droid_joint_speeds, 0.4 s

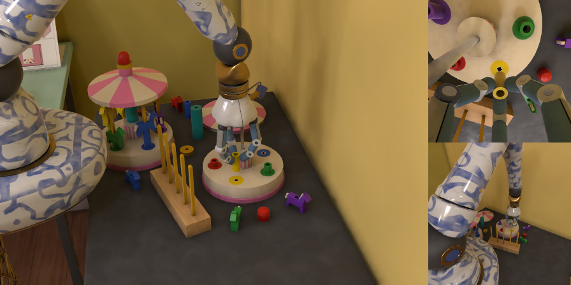R joints 6 38 11 110 -13 32 95, 497 24 108, 0 0 -100, 15 -99 0, 14, tips 0 -14 146, 13 8 147, -14 8 147. Torso joints 571. Base. Camera 313 -905 759, 12 83 -55, 98 -18 -4

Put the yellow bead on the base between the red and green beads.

[0.00, 0.01, 0.00, 0.00, 0.00, -0.01, 0.00, 1.00, 0.000, 0.000, 0.000, 0.000, 0.000, 0.000, 0.000, 0.000, 0.000, 0.000, 0.000, 0.000, 0.000]
